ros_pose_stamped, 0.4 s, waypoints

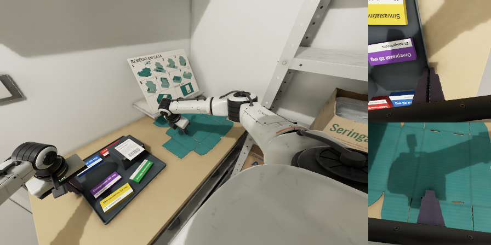R 534 -534 857, 1 -51 -86, -100 -1 -1, 0. L 613 -5 860, 25 -4 -97, -8 100 -6, 3. Base. Head -48 36. Camera 128 -68 1375, 54 -60 -59, -74 -67 0
right_pose: {position: {x: 0.5339, y: -0.5344, z: 0.8572}, orientation: {x: 0.683, y: -0.681, z: 0.192, w: 0.183}}
right_gripper: {position: 0.0000}
left_pose: {position: {x: 0.6129, y: -0.0050, z: 0.8597}, orientation: {x: -0.043, y: 0.991, z: -0.025, w: 0.125}}
left_gripper: {position: 0.0034}
base: {forward: 0.0000, left: 0.0000, turn_left: 0.000}
head: {pan: -0.839, tilt: 0.629}

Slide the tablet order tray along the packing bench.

right_pose: {position: {x: 0.4910, y: -0.4580, z: 0.8525}, orientation: {x: 0.685, y: -0.682, z: 0.183, w: 0.182}}
right_gripper: {position: 0.0005}
left_pose: {position: {x: 0.6160, y: 0.0760, z: 0.8536}, orientation: {x: -0.045, y: 0.992, z: 0.005, w: 0.122}}
left_gripper: {position: 0.0000}
base: {forward: -0.0001, left: 0.0003, turn_left: 0.001}
head: {pan: -0.837, tilt: 0.629}
